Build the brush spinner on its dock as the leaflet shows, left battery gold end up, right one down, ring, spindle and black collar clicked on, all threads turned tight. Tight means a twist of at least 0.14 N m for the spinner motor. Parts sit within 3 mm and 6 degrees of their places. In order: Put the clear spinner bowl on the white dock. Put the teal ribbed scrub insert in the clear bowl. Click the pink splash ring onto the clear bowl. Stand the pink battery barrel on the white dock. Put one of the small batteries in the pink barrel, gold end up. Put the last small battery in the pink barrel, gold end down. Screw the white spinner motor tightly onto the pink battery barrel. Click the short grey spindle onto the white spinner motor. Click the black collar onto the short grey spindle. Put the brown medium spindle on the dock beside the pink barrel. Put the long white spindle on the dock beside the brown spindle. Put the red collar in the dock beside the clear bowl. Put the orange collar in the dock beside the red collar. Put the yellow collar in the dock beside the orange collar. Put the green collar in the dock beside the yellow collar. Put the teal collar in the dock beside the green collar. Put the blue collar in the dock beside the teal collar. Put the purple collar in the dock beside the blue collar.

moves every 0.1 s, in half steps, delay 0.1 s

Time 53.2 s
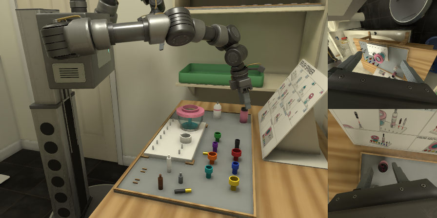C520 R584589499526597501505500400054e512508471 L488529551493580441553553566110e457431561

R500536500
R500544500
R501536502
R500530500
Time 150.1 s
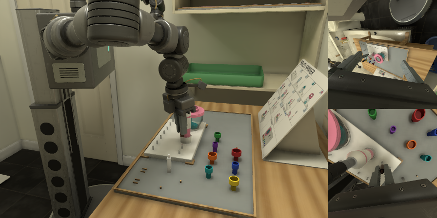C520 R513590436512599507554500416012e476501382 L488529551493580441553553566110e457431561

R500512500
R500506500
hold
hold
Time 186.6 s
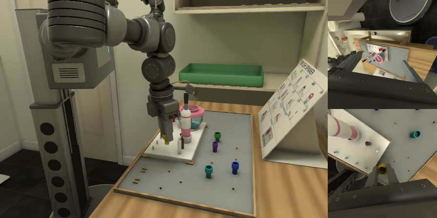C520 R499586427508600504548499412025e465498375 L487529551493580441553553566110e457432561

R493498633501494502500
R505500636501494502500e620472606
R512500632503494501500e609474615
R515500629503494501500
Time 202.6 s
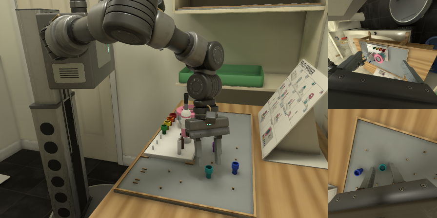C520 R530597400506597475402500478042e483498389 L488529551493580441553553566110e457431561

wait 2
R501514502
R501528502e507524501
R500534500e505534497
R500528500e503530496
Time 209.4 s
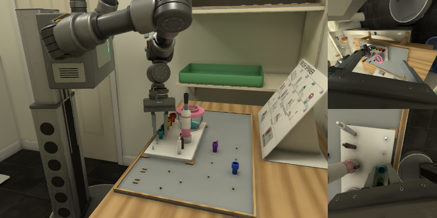C520 R495599454501597474400500496028e506494427 L488529551493580441553553566110e457431561

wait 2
R500488500
R499474498500498500500
R500446500500492500500e482446496
R503426496500486500512e472426489
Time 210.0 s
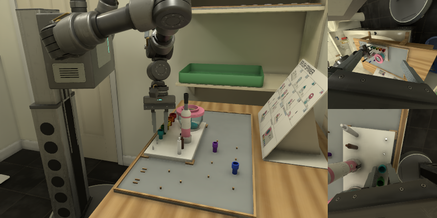C520 R495594454502597474400500494028e504489426 L488529551493580441553553566110e457431561

R507412483501478497500e456416466
R513412462501468497500
R522430431501460497500
R530452404501456497500
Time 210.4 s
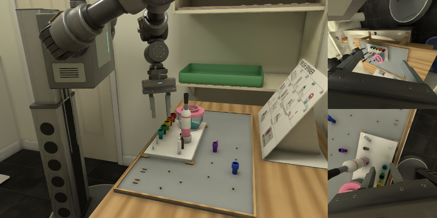C520 R498577448508597476403502474040e494475415 L488529551493580441553554566110e458431561

R539478386500452496500
R548496382497450495500e410534373
R562508386495448494500e416546390
R577516395494446492500e426554410
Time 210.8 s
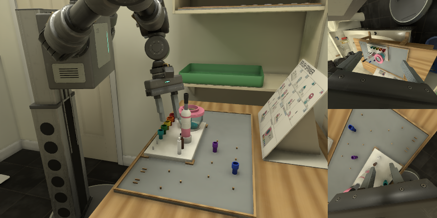C520 R507575425519596480417504444040e476480389 L488529551493580441553553566110e457432561

R591522414491448491500
R607530429491448491500
R619534447489450492500e502558481
R624538458488452490500e517560494
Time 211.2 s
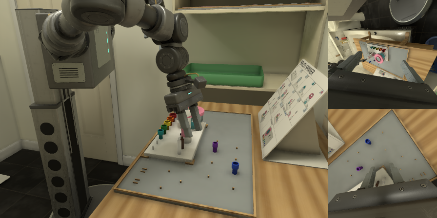C520 R526580411529594484442504419040e470491380 L488529551493580441553553566110e458431561

R618542468488458490500e525562501
R605544477491464491500
R580544485492472493500
R556544492495478494500
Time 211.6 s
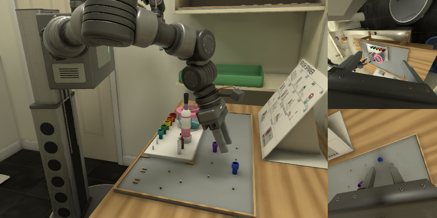C520 R546589405537592486464501407040e475501381 L488529551493580441553553566110e457432561

R530540498496486496500
R513534503498492496500
R502524504
R499516503
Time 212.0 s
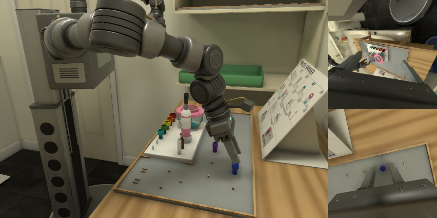C520 R550595405540591487470500405040e477505382 L488529551493580441553553566110e457432561

hold
hold
hold
R500500500
hold
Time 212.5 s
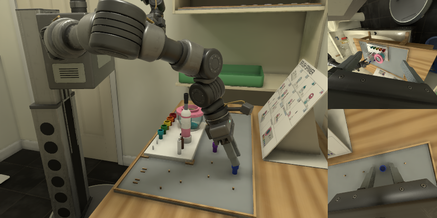C520 R550596405540591487470500405040e477506382 L488529551493580441553553566110e457432561

hold
R501512502
R501522502
R501526502
R500522500
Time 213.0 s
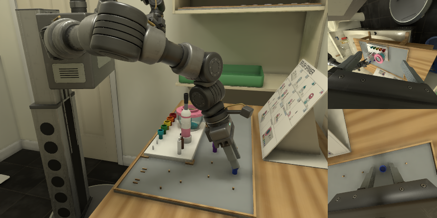C520 R550600405540591487470500405040e478507382 L488529551493580441553553566110e457432561

R500516500
R499514498
R500508500
R500504500
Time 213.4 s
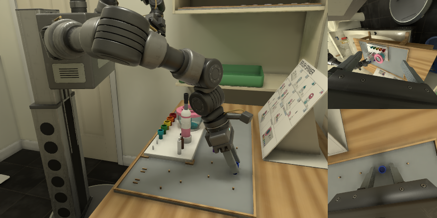C520 R550603405540591487470500405040e479509382 L488529551493580441553553566110e457432561

hold
R500500500500500500473
hold
hold
hold
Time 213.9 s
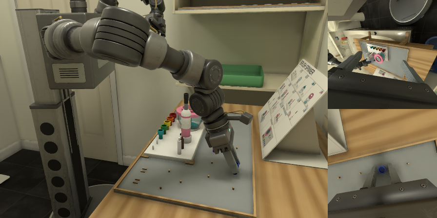C520 R550603405540591487470500405019e479509382 L488529551493580441553553566110e457432561

hold
hold
R498500501500500500493
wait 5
R500488500500498500500
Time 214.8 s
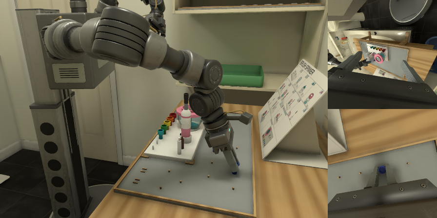C520 R550603405540591487470500405019e479509382 L488529551493580441553553566110e457432561

R498474501500496500500
R492454506499488503500
R479442515497476508500
R460436531497456513500
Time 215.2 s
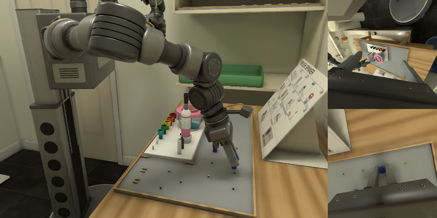C520 R549595406539591490478499402019e476505381 L488529551493580441553553566110e457432561

R441438543497440517500e468454485
R426446553496428518500
R416454560497420517500
R414464561501418515500
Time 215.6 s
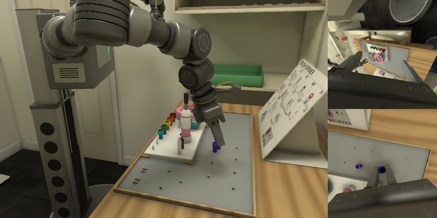C520 R535584415531595503523496403019e469498377 L488529551493580441553553566110e457431561

R415470563504416513500
R414480561504416509500
R412490562507414505500e470496484
R411502564510414502500e471502483
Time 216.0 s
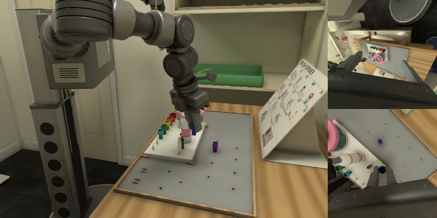C520 R519580427518596520572500430019e462496374 L488529551493580441553553566110e457431561

R408510566513414500500
R408518566516420496500
R409524563518424496500
R422528554517436494500
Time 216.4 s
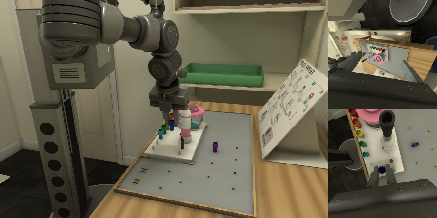C520 R501583439505594535598503478019e458500371 L488529551493580441553553566110e457432561

R441530543514450493500
R464532527509468496500
R480530514505482497500
R496522504
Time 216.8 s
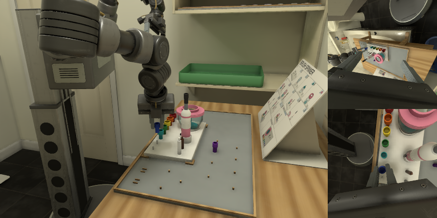C520 R492589445498591542600500504019e458504370 L488529551493580441553553566110e457432561

R500514500
R500508500500500500500e502510499
Re498512496
hold
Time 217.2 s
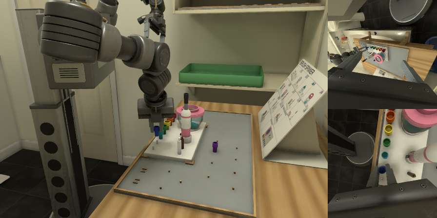C520 R492591446498591542600500505019e458506370 L488529551493580441553553566110e457431561

hold
hold
hold
R500508500
R500516500
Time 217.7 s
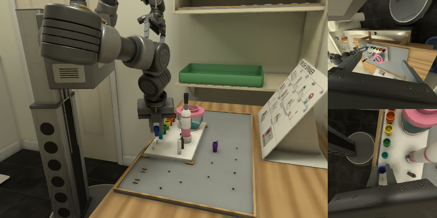C520 R492591445498591542600500504019e458507370 L488529551493580441553553566110e457432561

R498520501
R498518501
R500516500
R500514500
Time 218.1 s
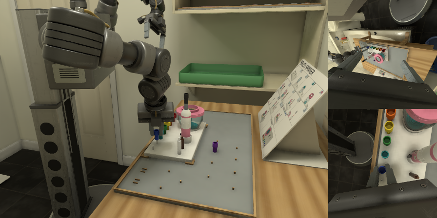C520 R492595445498591542600500504019e459509370 L488529551493580441553553566110e457432561

R500510500
hold
hold
hold
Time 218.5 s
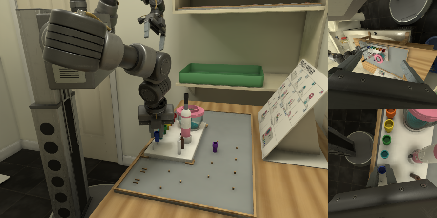C520 R492596446498591542600500504019e459510370 L488529551493580441553553566110e457432561

R499506498
R499510498
R500514500
R500512500
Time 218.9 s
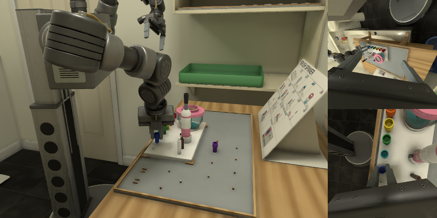C520 R492598446498591542600500504019e460510370 L488529551493580441553553566110e457432561

R498508501
R500502500500500500510
R499500498500500500507
hold
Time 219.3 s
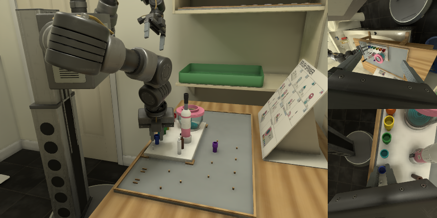C520 R492599446498591542600500504029e460511370 L488529551493580441553553566110e457432561

R498500501
hold
hold
hold
hold
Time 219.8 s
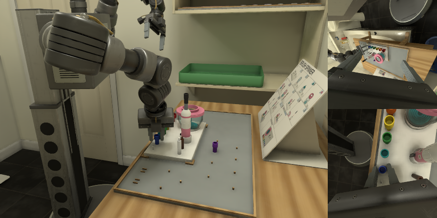C520 R492599446498591542600500504026e460511370 L488529551493580441553553566110e457432561

hold
R500486500
R502470499
R505446497
R512430492500500500512e485462496
R532424479
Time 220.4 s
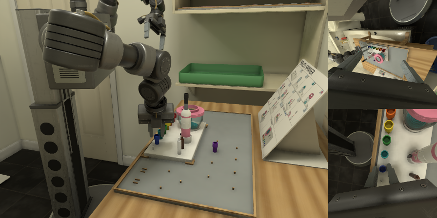C520 R493592445498591542600500504026e458507369 L488529551493580441553553566110e457432561

R555436463
R587466450
R610492447
R623514461
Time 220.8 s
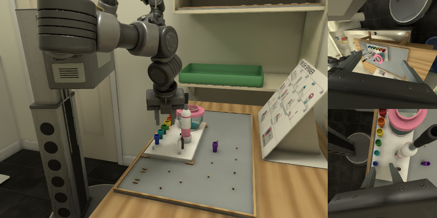C520 R505581438498590543600500504038e460502371 L487529551493580441553553566110e457432561

R628524479e590490556
R623532501
R613538515
R589542521
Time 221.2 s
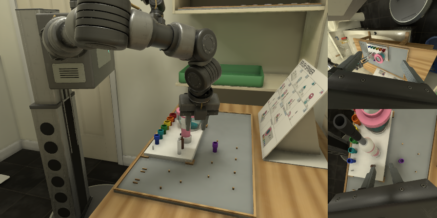C520 R529586435498590543600500505038e478502383 L488529551493580441553553566110e457431561

R564542517
R536538509
R515534504
R503526501
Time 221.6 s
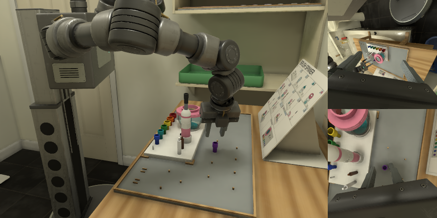C520 R541593437498590543600500505038e486506390 L488529551493580441553553566110e457431561

R501516502
hold
hold
hold
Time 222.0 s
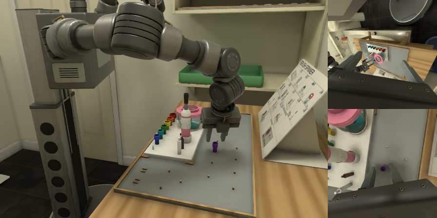C520 R541596438498591542600500504038e486507390 L488529551493580441553553566110e457431561

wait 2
R500512500
R500524500
R498528501
R500522500
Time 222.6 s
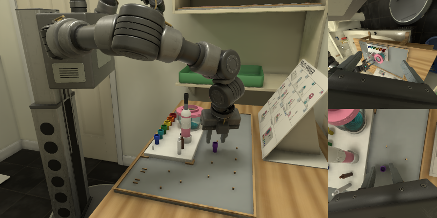C520 R541599438498591542600500504038e487509390 L488529551493580441553553566110e457431561

R500518500
R500514500
hold
R500504500
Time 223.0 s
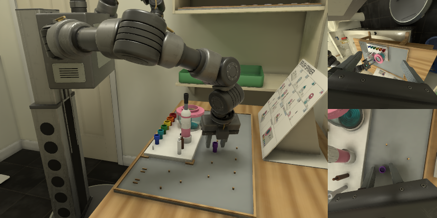C520 R541602438498591542600500504038e487511391 L488529551493580441553553566110e457431561

hold
R500500500500500500473
hold
hold
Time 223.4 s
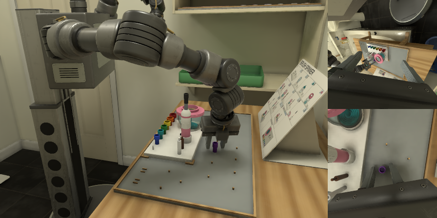C520 R541603438498591542600500504037e487511391 L488529551493580441553553566110e457431561

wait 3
R498500501500500500493
R498500501500500500504
hold
hold
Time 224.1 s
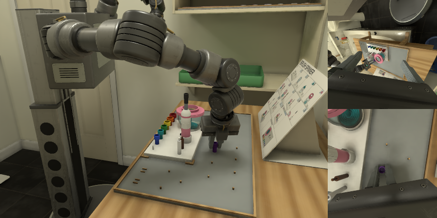C520 R541603438498591542600500504017e487511391 L488529551493580441553553566110e457431561

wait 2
R500488500
R497474499
R487454500
R469440500
R442434500
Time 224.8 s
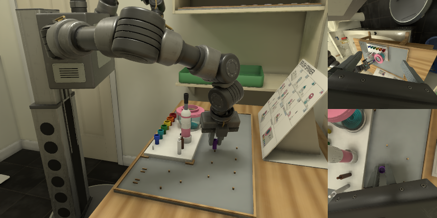C520 R539597438498591542600500504017e484506388 L488529551493580441553553566110e457431561

R418436496
R394446497
R380454497e411482442
R371468497e405490444
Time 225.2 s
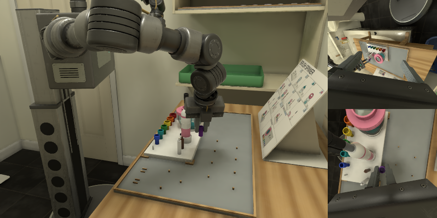C520 R522585437499591542600499504017e469502376 L488529551493580441553554566110e458431561

R371480497
R378496498
R394508499
R419524498
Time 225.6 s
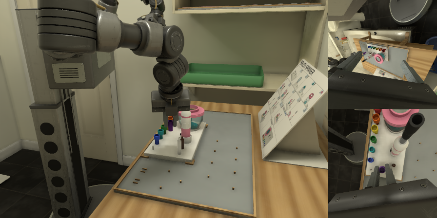C520 R498582436499591542600499504017e451504367 L487529551493580441553553566110e457431561

R446532500
R473534500
R491532500
R500524500
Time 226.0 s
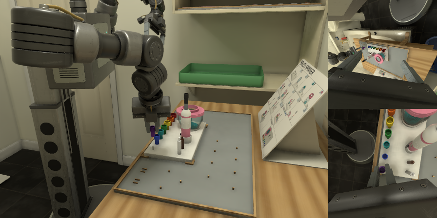C520 R489588436498590543600500505017e447508365 L488529551493580441553553566110e457431561

R502516499
hold
R500502500
hold
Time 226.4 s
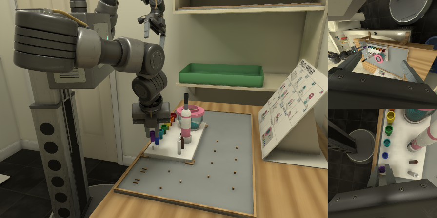C520 R489591436498591542600500504017e448509365 L488529551493580441553553566110e457431561

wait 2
R500508500
R500516500
R500520500
R500518500
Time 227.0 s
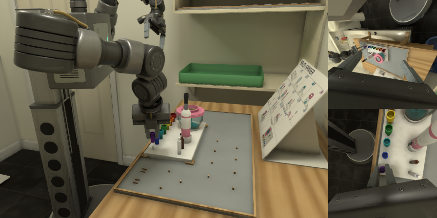C520 R489593436498591542600500504017e448510365 L488529551493580441553553566110e457431561

R501516502
R499516503
R500510500
hold
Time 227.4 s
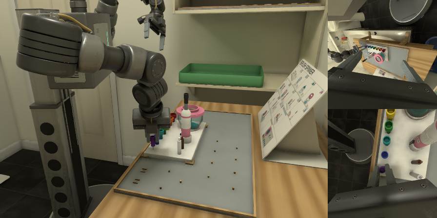C520 R489596436498591542600500504017e449511366 L488529551493580441553553566110e457431561

R500500500
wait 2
R500504500
R500510500
R500512500
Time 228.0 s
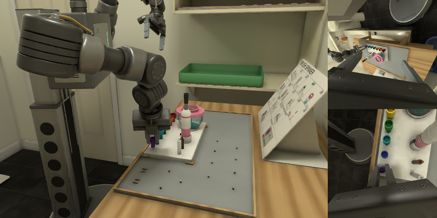C520 R489597436498591542600500504017e449511366 L488529551493580441553553566110e457431561

R500512500
hold
R498504501500500500510
R498500501500500500507
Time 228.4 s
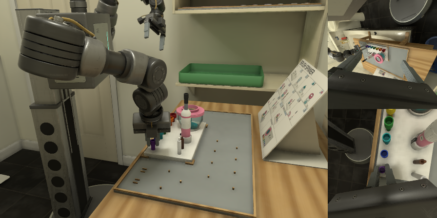C520 R489599436498590543600500504017e450512366 L488529551493580441553553566110e457431561

hold
hold
hold
hold
R500488500
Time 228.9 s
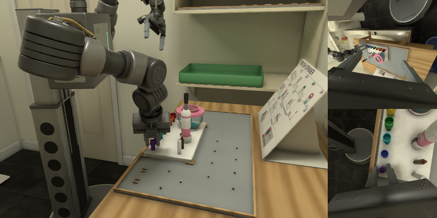C520 R489599436498590543600500505024e450512366 L488529551493580441553553566110e457431561

R499474498
R497448495e483476497
R494434492e476474496
R495448494e478494496
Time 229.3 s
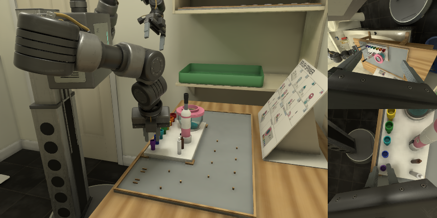C520 R489590435498590543600500504024e447508365 L488529551493580441553553566110e458431561

Re489514496
Re497526499
Re499522498
Re498526501
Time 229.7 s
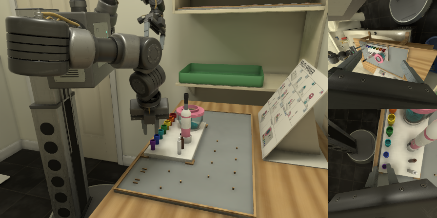C520 R488588434498590543600500504024e445512364 L488529551493580441553553566110e457432561

Re498524501
R498500501
R496490496500500500540e492516497
R484456481500500500540
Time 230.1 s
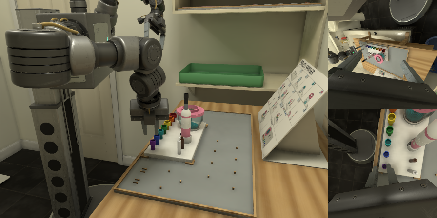C520 R488587434498590543600500504029e444516364 L488529551493580441553553566110e457431561

R468424462500500500540
R454414447500500500536
R445428440
R450454445
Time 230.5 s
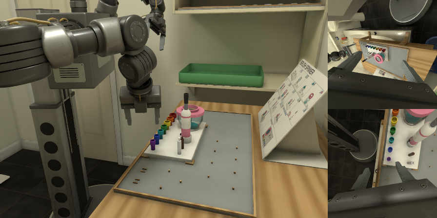C520 R480572425499590543600500504079e431513361 L487529551493580441553553566110e458431561

R460476455
R469490464
R475494472e463500498
R484496481e475496499
